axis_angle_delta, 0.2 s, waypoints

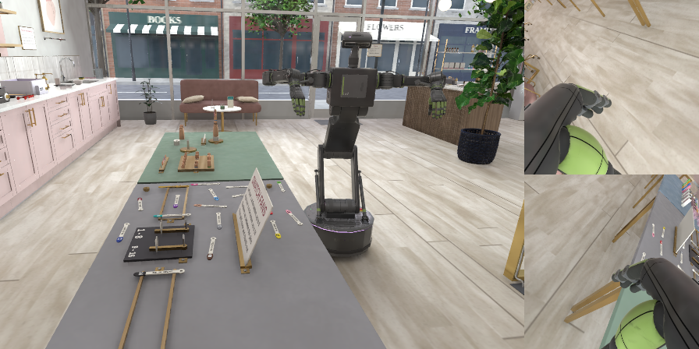R 429 -373 262, 1 0 -100, 98 20 1, 96, tips 15 -12 123, 21 106 124, 4 106 125, -13 107 122, -28 104 102. L 429 368 262, 0 0 -100, -98 19 0, 96, tips 15 12 123, 21 -106 124, 4 -106 125, -13 -107 122, -28 -104 102. Base. Camera 2413 -579 561, -95 0 -32, 0 100 2

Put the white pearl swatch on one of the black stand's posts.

right position: 0.0 0.0 0.0; rotation: -0.17 0.30 -0.94 0.2
left position: 0.0 0.0 0.0; rotation: -0.83 0.55 -0.02 0.1
base: 6.2 3.8 -3.5
